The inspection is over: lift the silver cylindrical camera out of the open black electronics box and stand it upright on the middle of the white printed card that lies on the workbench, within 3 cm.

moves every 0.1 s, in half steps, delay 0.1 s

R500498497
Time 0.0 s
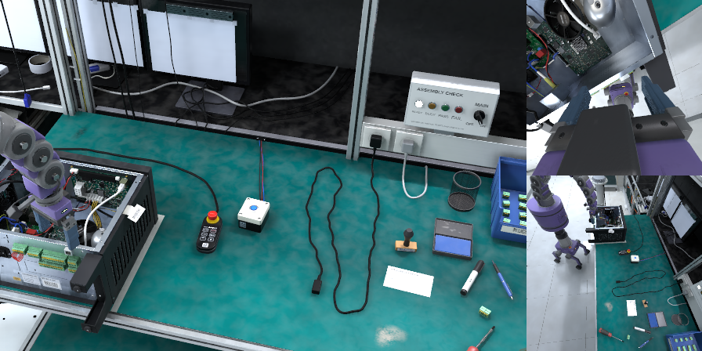C541 R377811546500600499580500440094e354702518

R506494508501508499500
R514490522503522497500
R519492530501530496500
R519492530501534496500
R519492530503534494500
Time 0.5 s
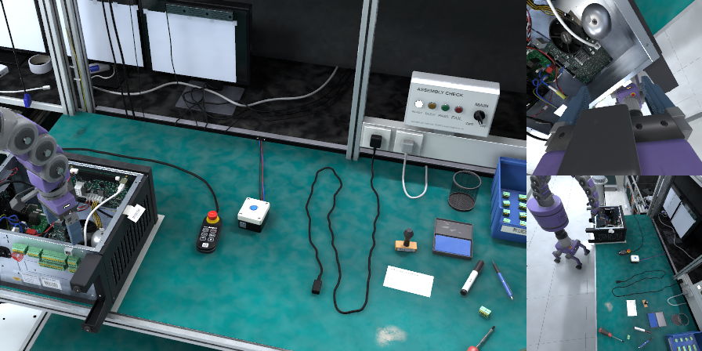C541 R381810553502600500566498425094e354704521

R517492528503534494500
R516494524503534494500
R516494524503534494500
R516494524503534494500
R516498521503534494500
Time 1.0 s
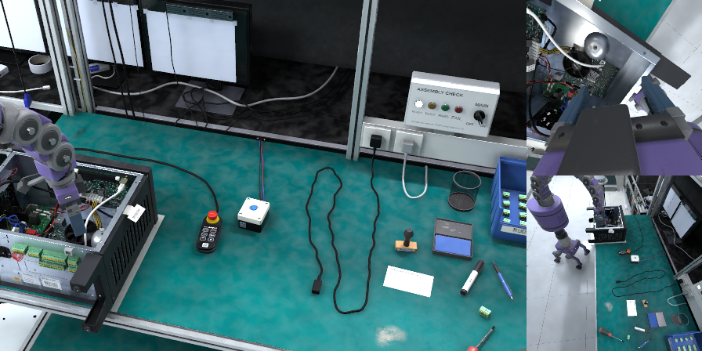C541 R386809560508600500537497407094e353707526

R514500520504534496500
R516500524504532496500
R516502524503532494500
R516504524503534494500
R516508524503534494500
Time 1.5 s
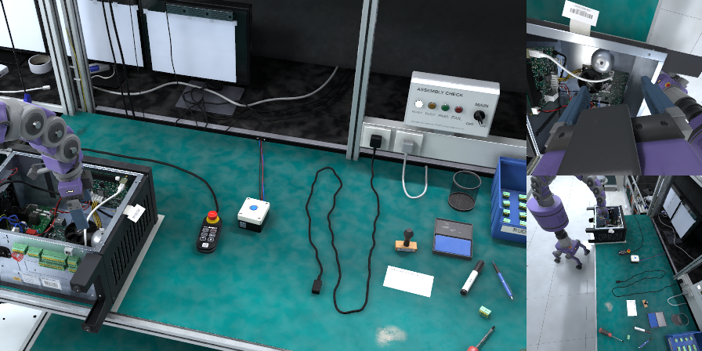C541 R390810567513599498505498400094e354712531

R516514521503534494500
R514524520503532494500
R516528521504530493500
R510538513503522497500
R506544506501510499500
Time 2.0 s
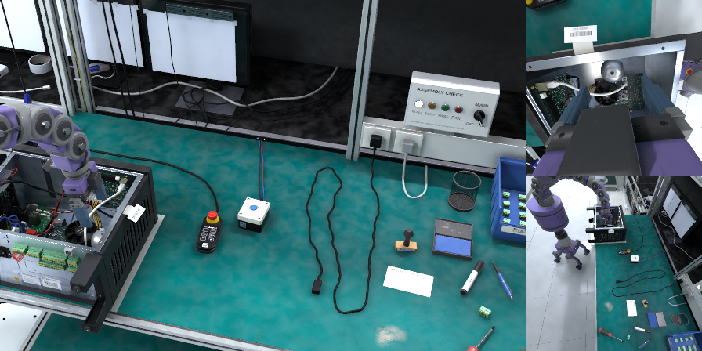C541 R394818573516599495476499403094e357722536

R503530503
hold
hold
hold
hold
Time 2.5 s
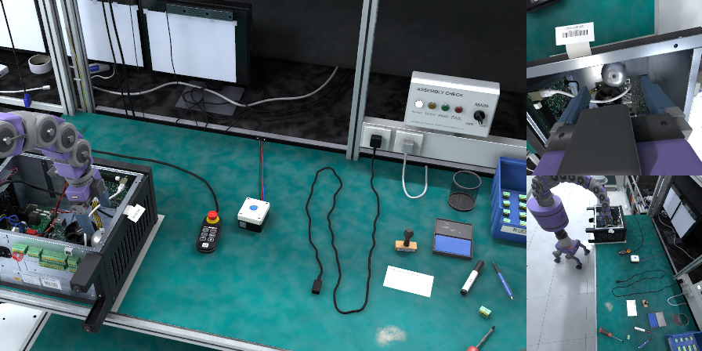C541 R394822574517598496475500403094e358725536

hold
R501496496
hold
R500496497
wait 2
R503522497
R506550497
R506574497
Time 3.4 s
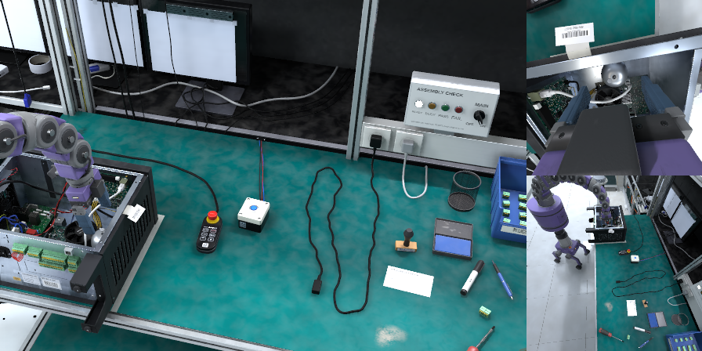C541 R395826574517598496476500403094e359730537

R504580499
R501568496
R500552494501498501462
R499534496
R497524497501500499500
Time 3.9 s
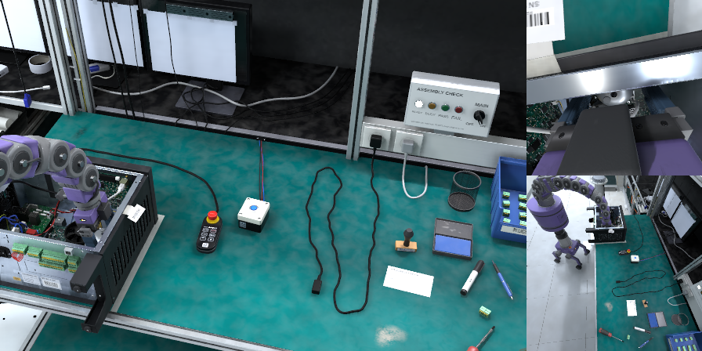C541 R396844574516599496476500403088e362744538

R497512497
hold
hold
hold
hold
R499476496
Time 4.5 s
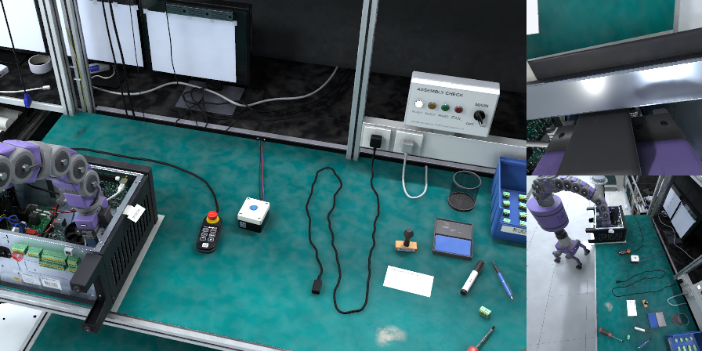C541 R396847574517598496476500403071e362745539

R499448496
R499416499
R499394501
R500386503
R501386501
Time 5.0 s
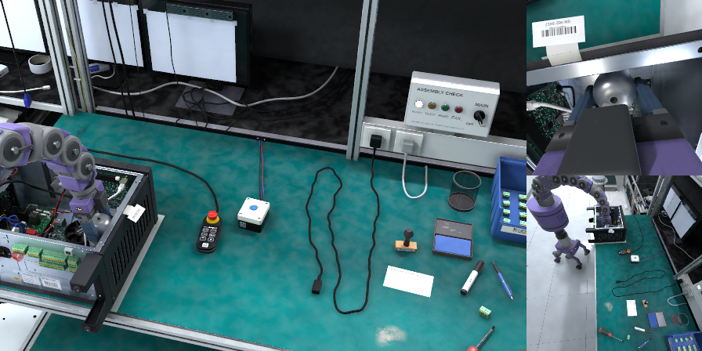C541 R395826573517598496476500403071e359728537

R501388501
R503388503
R503390500
R503402500
R501422499
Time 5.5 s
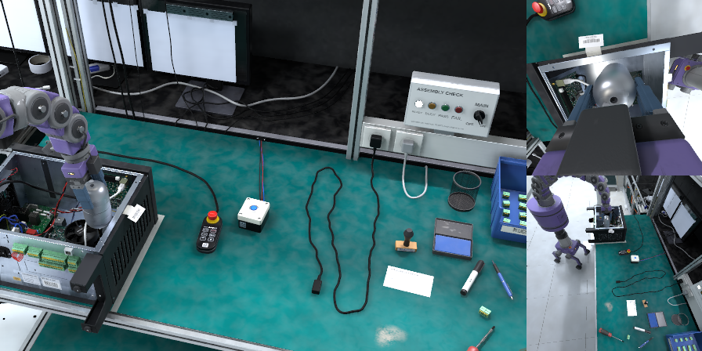C541 R395798574517599496476500403071e355710533

R501440499
R501464499
hold
hold
hold
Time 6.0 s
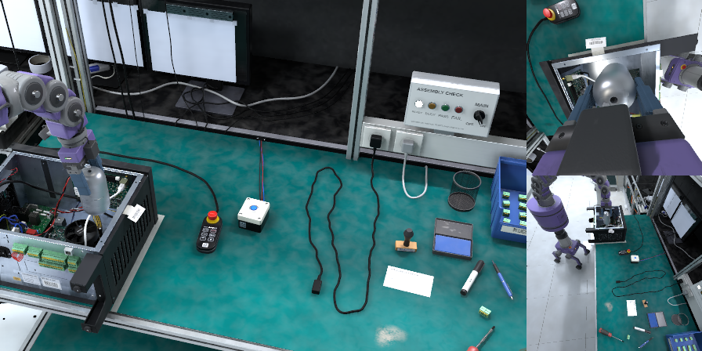C541 R395791574517599496476500403071e355706531

hold
hold
B501499500
B503495500
R500494497 B505490501
B508485501
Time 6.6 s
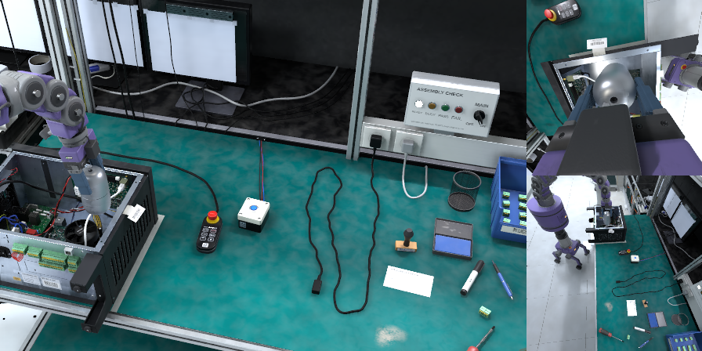C541 R397791574517598496476500403071e357706531

B512480501
B515475501
B517471502
B519466502
B522462502
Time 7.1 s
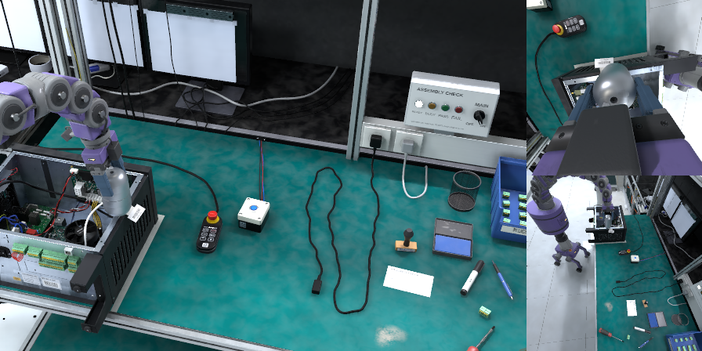C541 R413791572517598496477500403071e374706529

B524458503
B527455503
B529451503
B530448503
B531445503
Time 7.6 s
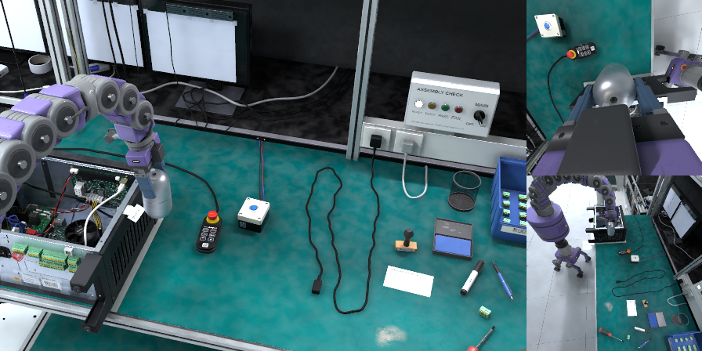C541 R442791571517599496478500403071e402706527

B533443503
B534442503
B535440504
B536439504
B536438504
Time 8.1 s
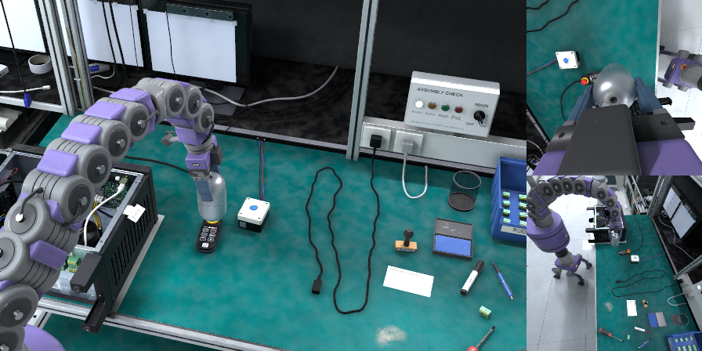C541 R478791569517598497479500402071e439706525

B536437503
B537437503
B536439504
B535440504
B534441503
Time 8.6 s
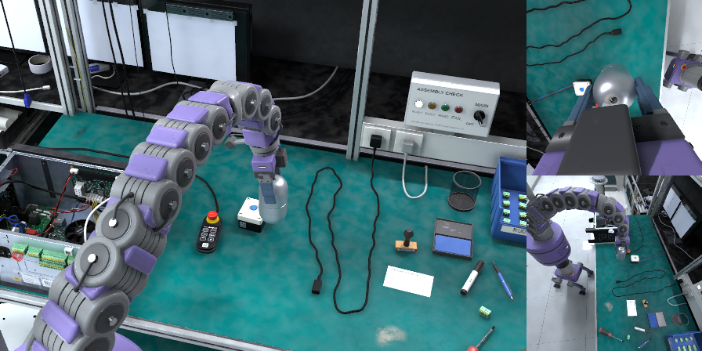C541 R516791567517599497480500402071e477706523

B533443503
B532445503
B531447503
B529450503
B527454503
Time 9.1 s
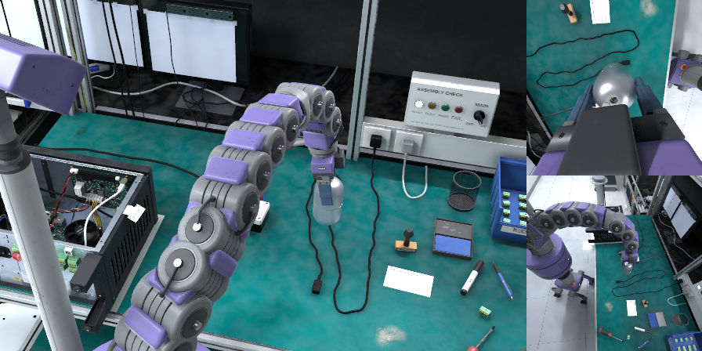C541 R549791566517599497482500402071e510706521

B525457503
B523461502
B520465502
B517470502
B515474502
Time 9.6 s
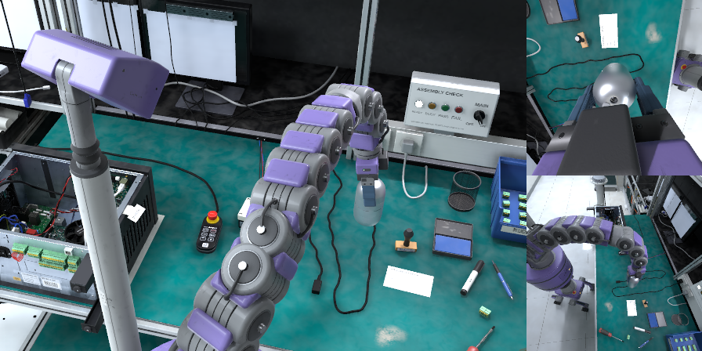C541 R572791565517599497482500402071e533706520

B512479501
B509484501
B507489501
B504494500
hold
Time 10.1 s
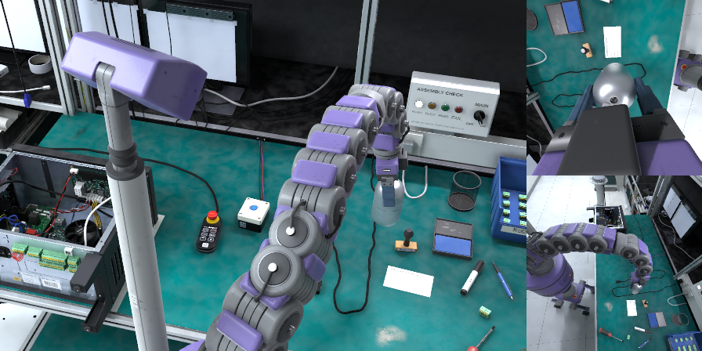C541 R581791565517599497483500402071e542706520

hold
hold
hold
hold
hold
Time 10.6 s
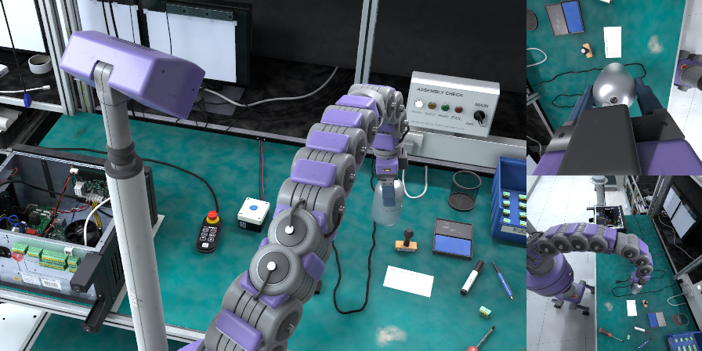C541 R580791565517599497483500402071e543706520

R511514494
R527538493
R541556490
R547566487
R549574484
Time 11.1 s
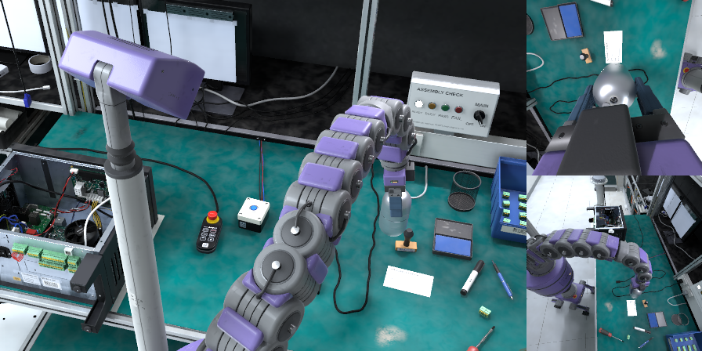C541 R588804564517599497483500401071e550715521

R551576485
R547576487
R538582487
R532584490
R524586490
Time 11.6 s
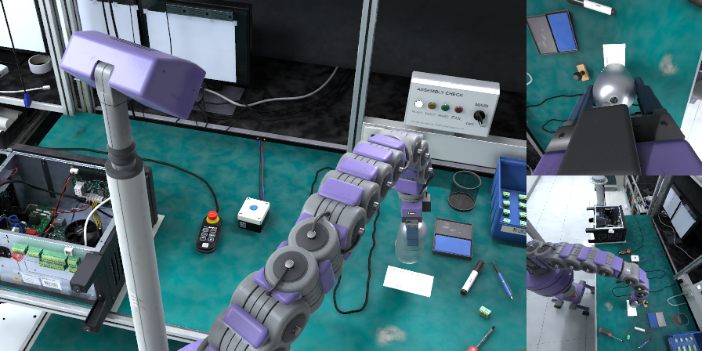C541 R600828562517599497483500402071e561735522

R514582494
R506572494
R501552496
R499530496
R497520497
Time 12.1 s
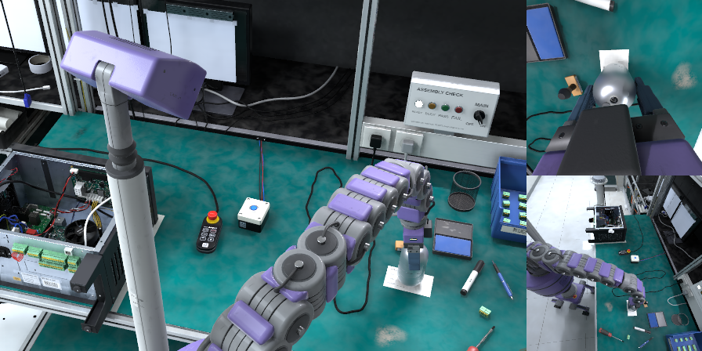C541 R603846561517599497483500401071e564750523

R497516497
hold
hold
R499502499500500500523
hold
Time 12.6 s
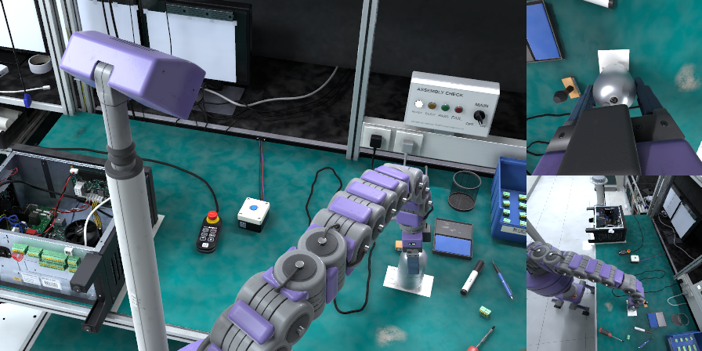C541 R603848561517599497483500401074e564752523

hold
hold
hold
hold
R500482497
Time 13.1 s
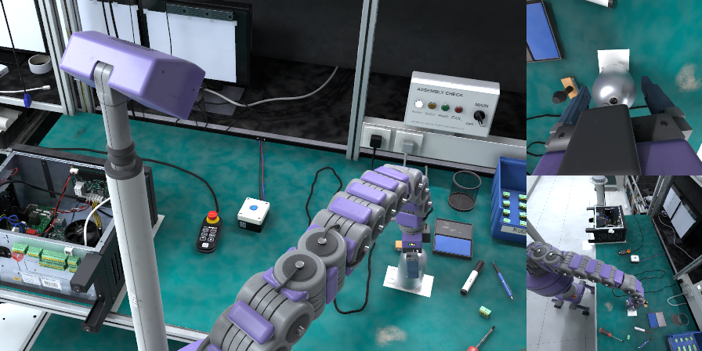C541 R603849561517598497483500401094e564752523

R500456497
R499426499
R497404497
R491394489
R479400473
